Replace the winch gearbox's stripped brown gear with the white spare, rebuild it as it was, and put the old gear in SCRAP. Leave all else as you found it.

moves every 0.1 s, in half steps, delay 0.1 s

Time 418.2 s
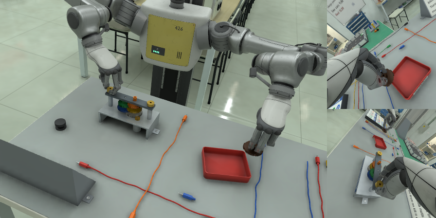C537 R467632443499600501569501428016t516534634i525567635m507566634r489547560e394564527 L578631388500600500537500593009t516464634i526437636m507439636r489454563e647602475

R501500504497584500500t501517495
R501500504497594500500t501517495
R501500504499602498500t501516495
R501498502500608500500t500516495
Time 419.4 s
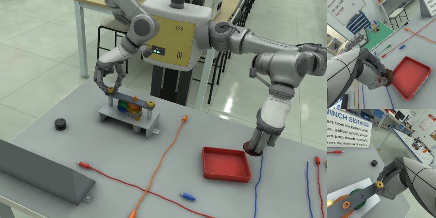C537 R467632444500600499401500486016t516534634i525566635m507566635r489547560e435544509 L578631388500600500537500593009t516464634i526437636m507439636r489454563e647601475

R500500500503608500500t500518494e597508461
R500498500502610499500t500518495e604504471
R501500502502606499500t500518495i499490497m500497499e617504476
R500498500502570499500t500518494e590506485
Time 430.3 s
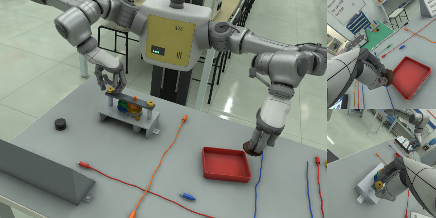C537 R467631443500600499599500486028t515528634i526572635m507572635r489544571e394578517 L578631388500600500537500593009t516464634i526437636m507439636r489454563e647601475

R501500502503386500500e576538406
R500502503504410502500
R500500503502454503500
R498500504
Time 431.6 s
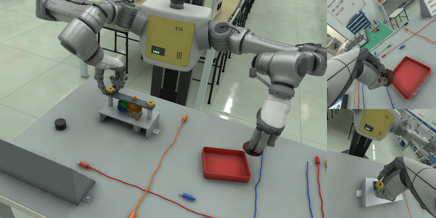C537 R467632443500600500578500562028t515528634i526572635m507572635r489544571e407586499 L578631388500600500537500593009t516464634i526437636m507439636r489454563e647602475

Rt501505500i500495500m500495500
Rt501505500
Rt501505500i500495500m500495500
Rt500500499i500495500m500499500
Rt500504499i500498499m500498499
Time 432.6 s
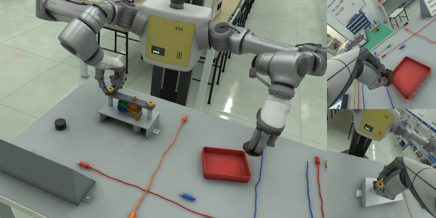C537 R467632443499600500579500561017t516534634i525567635m507567635r489544568e407586499 L578631388500600500537500593009t516464634i526437636m507439636r489454563e647602475

R498498504499604498500t501516495r500500497
R498498504497610500500t501517495r500501497e445456582
R500498503497610500500t501516495r500501497
R500498503496606498500t501516495r500501497e478434576
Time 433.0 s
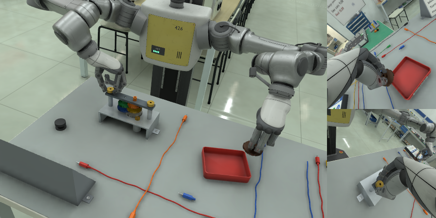C537 R467632443498600500600502499017t516534634i526567635m506567635r489544564e396579513 L578631388500600500537500593009t516464634i526437636m507439636r489454563e647601475

R500498503498600497500t501517495
R501498502499592498500t501517494r500501498e517420548
R501498502497586500500t501517494
R501498502497584500500t501517494r500501499
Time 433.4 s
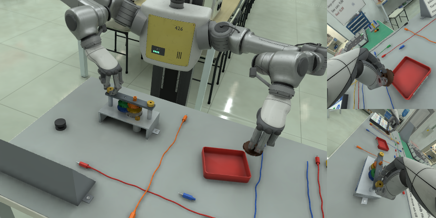C537 R467632443499600501574501433016t516534634i526567635m506566635r489545561e394564527 L578631388500600500537500593009t516464634i526437636m507439636r489454563e647602475

R500498503497584500500t501517495
R501498502499592498500t501517495
R501498502497602500500t501517495
R500498500498608501500t501517495
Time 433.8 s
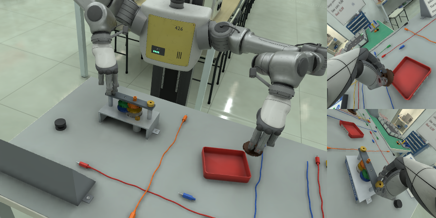C537 R467632444500600501530501405016t516534634i526566635m506566635r489546560e399556528 L578631388500600500537500593009t516464634i526437636m507439636r489454563e647601475

R500498500498610501500t501517495e582464440
R500498500500610503500t501517495
R500498500500610503500t501517495e610464439
R500498500501610502500t501518495
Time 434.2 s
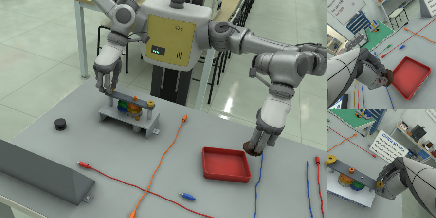C537 R467632444501600500447500415017t516533634i526566635m506566635r489546560e414549518 L578631388500600500537500593009t516464634i526437636m507439636r489454563e647601475

R500498500501610502500t501518495m500494497e608484443
R498498501501610502500t501518494
R498498501501610502500t501518494
R498500501503610500500t501518494e592508455
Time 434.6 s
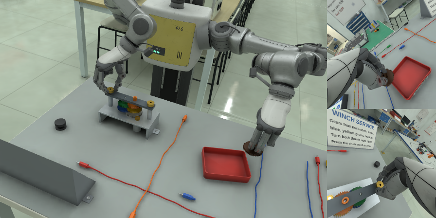C537 R467632443501600499403500477016t516533634i526565635m506566635r489546560e434545508 L578631388500600500537500593009t516464634i526437636m507439636r489454563e647601475

R498500501503608500500t501518494i499495498e605500465
R500498503503608500500t501518495e603504469
R500498503503604500500t501518495e615506475
R501498502502570499500t500518495e592506484
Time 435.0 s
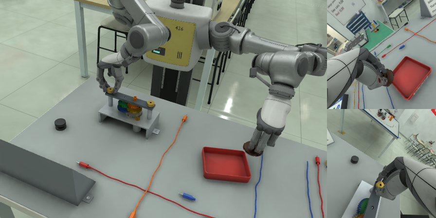C537 R467632443500600499415500552016t516533634i526565635m506567635r489546560e453545502 L578631388500600500537500593009t516464634i526437636m507439636r489454563e647601475

R501496502500530500500t500518495
Rt500516495m500491497
Rt500516495
Rt500513496i499496499m500493498
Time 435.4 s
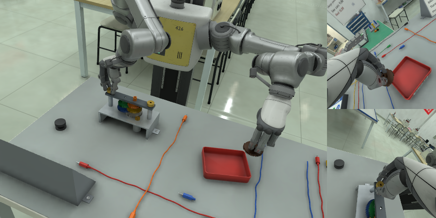C537 R467632443499600499435500576016t516534634i526565635m506567635r489546560e464545501 L578631388500600500537500593009t516464634i526437636m507439636r489454563e647601475

R502498503502496499500t500505499i500498500m500498499
R501496504502492499500t500499500i500501500m500501500
R501496504502476499500
R502498503502456499500i500501500m500501500
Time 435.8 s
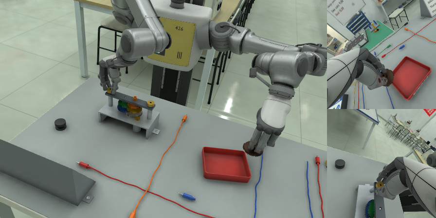C537 R467632443499600499433500575018t516533635i526566635m506568635r489546560e465544501 L578631388500600500537500593009t516464634i526437636m507439636r489454563e647601475

R502498503502426499500t500500499i500502500m500501500
R501498504502402499500t500498500i500503500m500503500e481464538
R502498506502390499500t500497500i500503500m500504500
R502498506500388500500t500497500
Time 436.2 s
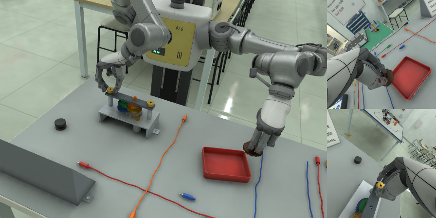C537 R467632443499600500403499525023t515531634i526568635m506571635r489546560e462539507 L578631388500600500537500593009t516464634i526437636m507439636r489454563e647601475

R501500504500386500500i500502500m500501500r500499502
R499500506502386499500i500502500r500498505e415480550
R499500506502386499500r500499506e385502545
R501498504499386498500i500502500r500499506e355528539
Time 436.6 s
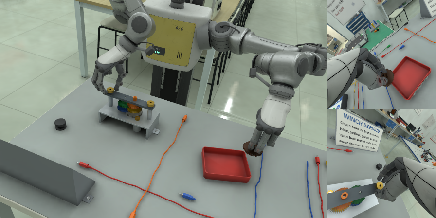C537 R467632443499600501415499447028t515528634i526571635m506573635r489545564e448532517 L578631388500600500537500593009t516464634i526437636m507439636r489454563e647601475

R500500503500388497500r500499506
R498500504500388497500
R498500504500386497500
R498498504499388498500t500501500r500500501e396558534
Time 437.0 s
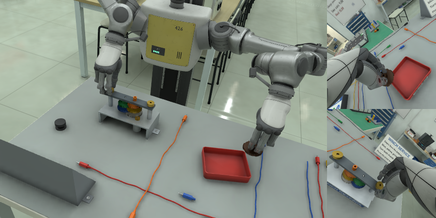C537 R467632443499600501479500402028t515528634i526573635m506573635r489543570e420539526 L578631388500600500537500593009t516464634i526437636m507439636r489454563e647601475

R496498501499400498500
R496498501500416497500
R497498500500424497500e461544495
R499496498499424498500e437586479
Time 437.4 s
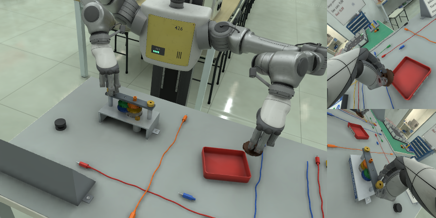C537 R467632444499600500546501411027t515529634i526573635m506573635r489543571e406546531 L578631388500600500537500593009t516464634i526437636m507439636r489454563e647601475

R497500500502422499500e430616463
R497500502502416499500e446624451
R498500504502404499500
R500498503502394499500
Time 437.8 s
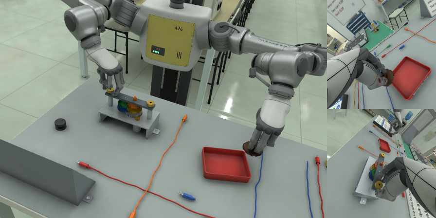C537 R467632443499600499583501444027t515529634i526573635m506573635r489543571e394566525 L578631388500600500537500593009t516464634i526437636m507439636r489454563e647602475

R501498502502388499500
R501500502503386500500e551560406
R500502503504386502500
R501500504504396502500e574532416
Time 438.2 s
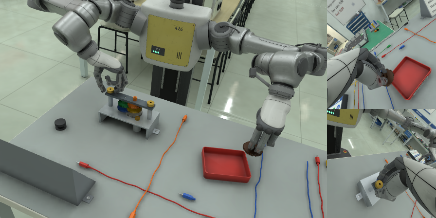C537 R467632443500600498596501528027t515529634i526573635m506573635r489543571e398582510 L578631388500600500537500593009t516464634i526437636m507439636r489454563e647602475

R501500504503434500500
hold
hold
R497500502
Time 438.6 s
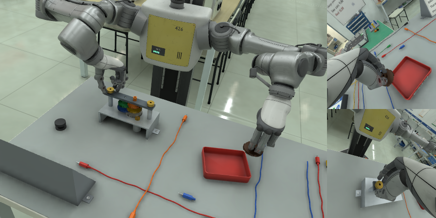C537 R467632443501600499578500562027t515529634i526573635m506573635r489543571e407586499 L578631388500600500537500593009t516464634i526437636m507439636r489454563e647601475

R498500501501500502500t500502500m500498500
Rt501505500i500497500m500495500
hold
Rt501504500i500497500m500495500
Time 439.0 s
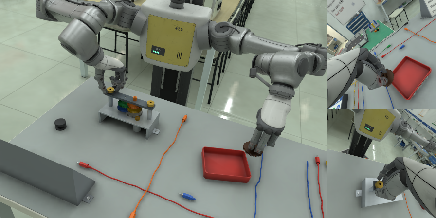C537 R467632443500600500578500563022t515532634i526571635m506569635r489543571e407586499 L578631388500600500537500593009t516464634i526437636m507439636r489454563e647601475

Rt500499500i500497501m500495500
Ri500497501m501500500
Ri500495500m500500499
Ri500493500
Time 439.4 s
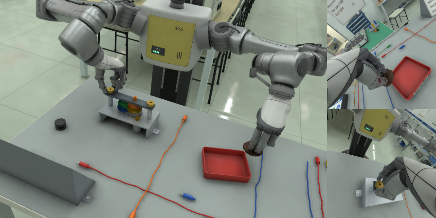C537 R467632443500600500578500562020t515531634i526568636m507568636r489543571e407586499 L578631388500600500537500593009t516464634i526437636m507439636r489454563e647601475

Rt501506499i499496499m500495499
Rt501512497i498494498m500492498r500500497
Rt502518495i498492496m500490497
Rt501517495i498491496r500500497
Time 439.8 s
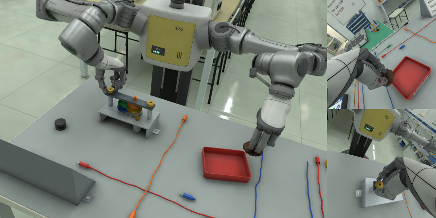C537 R467632443500600500578500562017t516533634i526566636m507566636r489544569e407586499 L578631388500600500537500593009t516464634i526437636m507439636r489454563e647601475

R498498501500510500500t501516495r500500497
R498498504500548500500t500510497i499494498m500493497r500500497
R498498504498586501500t500511497i499493498r500500497e446476558
R498498504497604500500t500513497i499492498m499493497r500501497
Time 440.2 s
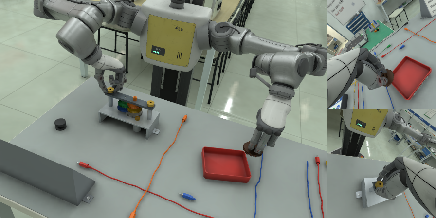C537 R467632443499600500590501544016t516534634i526566635m507566636r489544566e404586502 L578631388500600500537500593009t516464634i526437636m507439636r489454563e647601475

R498498504499608498500t501515495m499492496r500501497e448454582
R497498502499610498500t501516495i498491497m499491496r500501497
R498498501499608498500t501516495i498492497
R500498503496600498500t500515495i498491497m500492497r500501498e497428564
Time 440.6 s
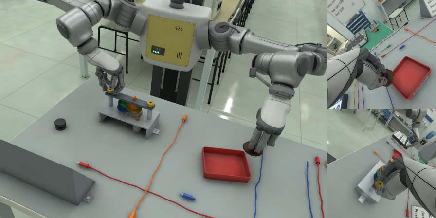C537 R467632443498600501597502478015t516534634i526566636m506565635r489545562e394576518 L578631388500600500537500593009t516464634i526437636m507439636r489454563e647601475

R500498503496592498500t500515495e519416549
R500498503496586498500t500515495m500493497r500502499
R501498504497584500500t500515495
R501498504499584498500t500516495
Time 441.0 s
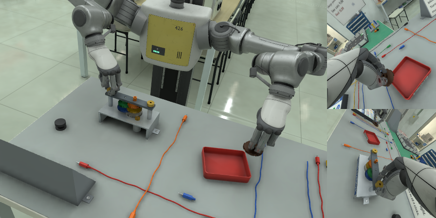C537 R467632443499600500556501417015t516534634i526566635m506564635r489546560e396560529 L578631388500600500537500593009t516464634i526437636m507439636r489454563e647601475

R501498502499594498500t500515495
R501498502497602500500t500515495
R501498502498608501500t500515495
R501498502498610501500t500516495e588460440
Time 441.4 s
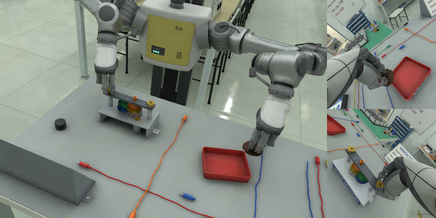C537 R467632444500600500501500400015t516534634i526566635m506564635r489547560e401555526 L578631388500600500537500593009t516464634i526437636m507439636r489454563e647601475

R502498499500610503500t500516495
R502496499501610502500t500516495
R500498500501610502500t500516495i498493498e609474441
R500498500501608502500t500517495
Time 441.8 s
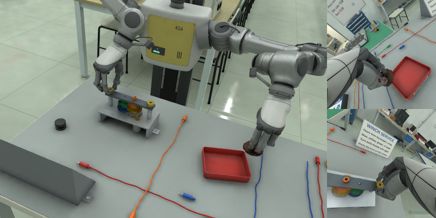C537 R467632443501600500423501436015t516533634i526565635m506564635r489547560e420547515 L578631388500600500537500593009t516464634i526437636m507439636r489454563e647601475

R501496502501608502500t500517495i499494498
R500498500501610502500t500517495m500494498
R500498500501610502500t500517495e598506456
R500498500503608500500t499518495e609498467
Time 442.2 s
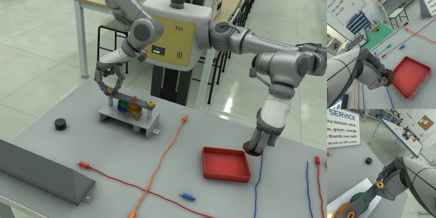C537 R467633443500600499400500508015t516533634i526564635m506564635r489547560e438546505 L578631388500600500537500593009t516464634i526437636m507439636r489454563e647601475

R500498500501610502500t499518494i499495498e604504471
R500498500501602502500t499518495e614508476
R500498500502566499500t499517495m501493497e587506484
Rt499517495
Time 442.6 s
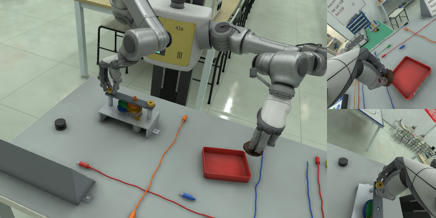C537 R467632443499600499431500573015t516534634i526565635m506565635r489547560e460545501 L578631388500600500537500593009t516464634i526437636m507439636r489454563e647601475

Rt499515495m500492496
Rt499515495m500491496
R500498500t499512496i499496499m500494497
R500496500t500504499i500499500m500498499
R500496500500494500500t500499500i500501500m500501500
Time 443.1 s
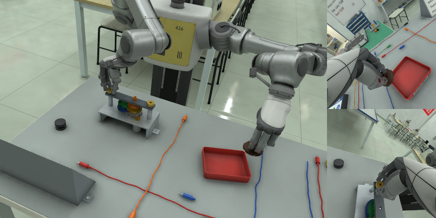C537 R467632443499600500435500576015t516534634i526565635m506565635r489547560e465545501 L578631388500600500537500593009t516464634i526437636m507439636r489454563e647601475

R498496501502474499500
R500496503502450499500t500499500i500501500m501500500
R502498503500422497500i500502500m501500500
R504498505502400499500t500498500i500504500m500502500e480464539
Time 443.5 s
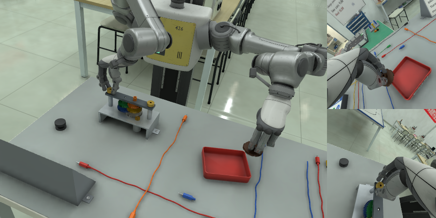C537 R467632443499600500426499568019t515531634i526566635m506568636r489547560e464543502 L578631388500600500537500593009t516464634i526437636m507439636r489454563e647601475

R502498506502390499500t499496500i500504500m500504500
R502498506500388500500m500503499
R501500504500388500500e431470552
R501500504500386500500t500501500i500502500m500502500r500498505
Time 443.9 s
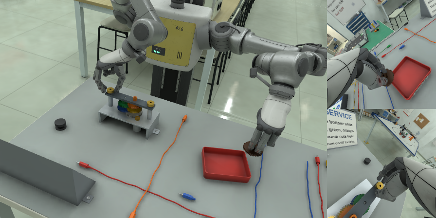C537 R467632443499600500400499494027t515528634i527570635m507571636r489547560e456535512 L578631388500600500537500593009t516464634i526437636m507439636r489454563e647601475

R501500504502386499500i499502500r500497507e371508541
R501500504500386497500r500497507
R498502504500388497500r500499506
R498500504500388497500
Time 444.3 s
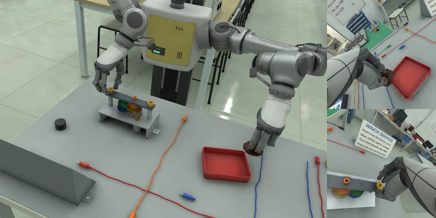C537 R467632443499600500436499423028t515529634i526572635m507573636r489544567e433534521 L578631388500600500537500593009t516464634i526437636m507439636r489454563e647601475

R498498504500388497500r500500503
R497498502500390497500e398560532
R497498502500402497500
R496500501500416497500
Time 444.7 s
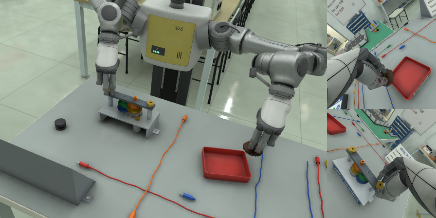C537 R467632444498600501511501401028t515529634i526572635m507573636r489544571e410544529 L578631388500600500537500593009t516464634i526437636m507439636r489454563e647601475

R499498498499424498500e462542494
R499498498499424498500e436586477
R497500500502422499500e429618462
R494500502502416499500e446624451
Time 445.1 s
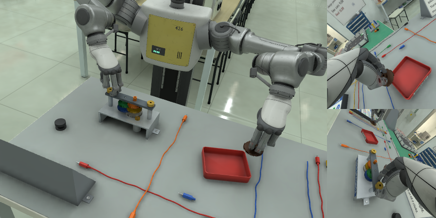C537 R468632443498600500564501423028t515529634i526572635m507573636r489544571e400554529 L578631388500600500537500593009t516464634i526437636m507439636r489454563e647601475

R497498502502402499500
R501498504502392499500
R502498503502388499500e532574411
R500500503503386500500
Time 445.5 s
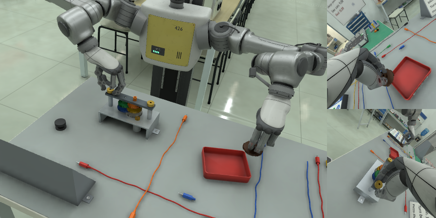C537 R467632443499600499595501470028t515529634i526572635m507573636r489544571e394576518 L578631388500600500537500593009t516464634i526437636m507439636r489454563e647601475

R500502503503386500500e569546404
R501502502504398502500
R502500503504440502500
hold
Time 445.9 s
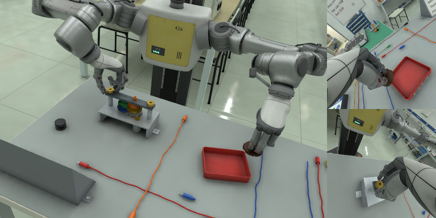C537 R467632443501600498588500548028t515529634i526572635m507573636r489544571e405585501 L578631388500600500537500593009t516464634i526437636m507439636r489454563e647601475

hold
hold
hold
Rm500499500
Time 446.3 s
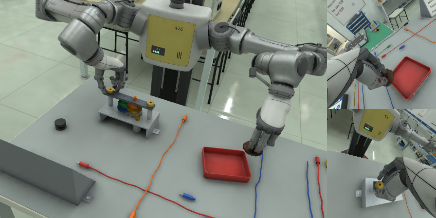C537 R467632443500600500579500562028t515529634i526572635m507573636r489544571e407586499 L578631388500600500537500593009t516464634i526437636m507439636r489454563e647601475

Rt501504500i500497500m500495500
Rt501505500i500496500
Rm500494499
Rt501504500i500496500m500494499
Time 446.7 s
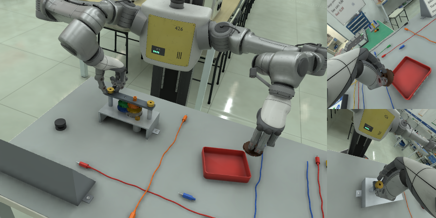C537 R467632443500600500579500562024t515531634i526571635m507570636r489544571e407586499 L578631388500600500537500593009t516464634i526437636m507439636r489454563e647601475

Rt500499500i500496500m500495500
Rt500501500i499500500m500499500
Rt501508498i499498499m500498498r500500499
Rt502516495i499495498m500495497r500500497
Rt502518495i499493498m499493497
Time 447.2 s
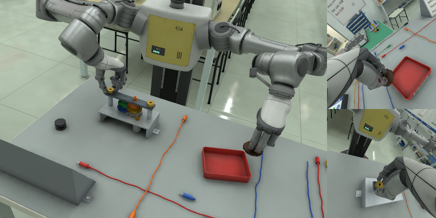C537 R467632443500600500579500562018t516532634i525568635m507566635r489544571e407586499 L578631388500600500537500593009t516464634i526437636m507439636r489454563e647601475

Rt501516495r500500497
R498498504498530501500t501516495i499492498m499492497r500500497
R498498504498572501500t501516495m500493497r500500497e453480550
R497498505499600498500t501516495r500500497
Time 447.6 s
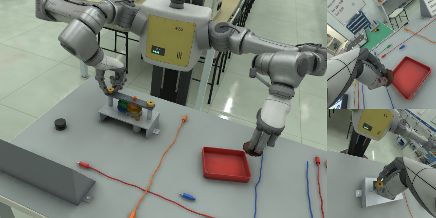C537 R467632443499600500583501556015t516535634i525568635m506565635r489544567e406586500 L578631388500600500537500593009t516464634i526437636m507439636r489454563e647601475

R498498504499608498500t501516495r500501497e442460582
R498498504499610498500t501516495r500501497
R498498504497608500500t501516495r500501497e473434578
R498498504496602498500t501516495
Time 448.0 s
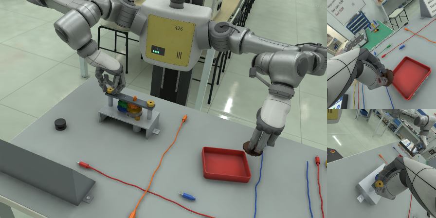C537 R467632443498600501600502495015t516535634i525568635m506565635r489544564e394577516 L578631388500600500537500593009t516464634i526437636m507439636r489454563e647601475

R501498504496592498500t501516495r500501498e509424554
R501498504496586498500t501516495e528422539
R502498503499584498500t500516495r500502499
R502498503499582498500t500516495
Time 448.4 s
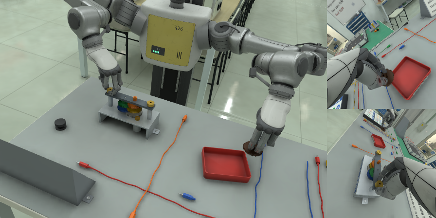C537 R467632443499600500567501426015t516534634i526567635m507565635r489546561e395561528 L578631388500600500537500593009t516464634i526437636m507439636r489454563e647602475

R502498503497588500500t500516495e519486485
R502498503498598501500t500516495
R502498503498606501500t500516495
R503498500498610501500t500516495e579462445
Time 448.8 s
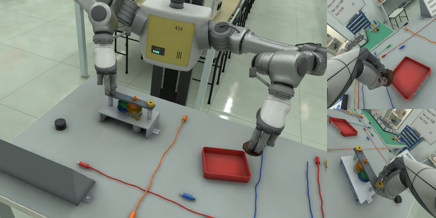C537 R467632444500600501510501401015t516534634i525567635m507565635r489547560e400556527 L578631388500600500537500593009t516464634i526437636m507439636r489454563e647601475

R503498500498610501500t500516495
R503498500500608503500t500516495m500494498e607460438
R502498499500608503500t500517495
R502498499500610503500t500517495e612478442
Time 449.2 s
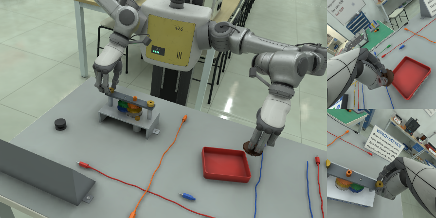C537 R467632444501600500437501422016t516534634i525567635m507564634r489547560e417548517 L578631388500600500537500593009t516464634i526437636m507439636r489454563e647601475

R502498499500610503500t500517495
R502498499500608503500t500517495i499494498
R499498498501608502500t500517495e587510452
R499498498501608502500t500517495e598504463
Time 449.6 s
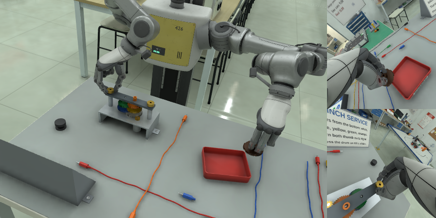C537 R467632444500600499401500489016t516533634i525567635m507564635r489547560e437545507 L578631388500600500537500593009t516464634i526437636m507439636r489454563e647601475

R499498498501610502500t500517495e606502470
R497500500501610502500t500517495e614506473
R499498498500586500500t500517495e603506482
R499498498498544501500t500517495
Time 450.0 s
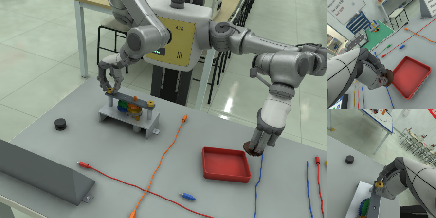C537 R467633444500600500421500562016t516534634i525567635m507564635r489547560e457545501 L578631388500600500537500593009t516464634i526437636m507439636r489454563e647601475

Rt500516495
Rt499515495i499492498
Rt499516495
Rt500508498i500496499m500496499
